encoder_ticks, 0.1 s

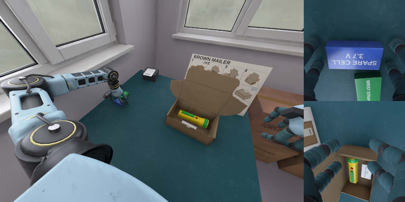R joints 121 55 -101 118 -85 84 59, 469 -184 240, 34 2 -94, -94 -6 -34, 39, tips 19 -27 131, 19 28 131, -19 27 131, -19 -28 131. L joints 67 91 -82 95 -91 75 98, 393 516 15, 0 0 -100, -5 100 0, 93, tips 19 55 131, 19 -55 132, -19 -55 131, -19 55 131. Torso joints 574. Base. Head 35 46. Camera 119 47 535, 57 40 -72, 57 -82 0
3429,2673,898,3389,1086,3006,2717,39,19,-27,131,19,28,131,-19,27,131,-19,-28,131,2816,3078,1110,3128,1010,2899,3159,93,19,55,131,19,-55,132,-19,-55,131,-19,55,131,574,0,0,2048,2444,2571

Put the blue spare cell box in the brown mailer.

3429,2673,898,3389,1086,3006,2717,39,19,-27,131,19,28,131,-19,28,131,-19,-28,131,2816,3079,1111,3129,1011,2900,3159,71,19,43,131,19,-44,132,-19,-44,132,-19,44,131,574,0,0,2048,2443,2571
